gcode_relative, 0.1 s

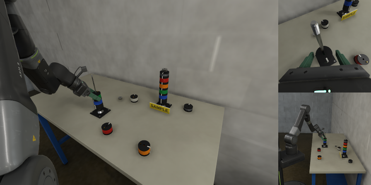R 613 -9 118, 29 -58 -76, -90 -44 0, 75. Camera -37 -194 481, 87 -8 -49, -11 -99 -4

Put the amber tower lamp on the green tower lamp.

G91 G1 X-2.9 Y5.1 Z8.2
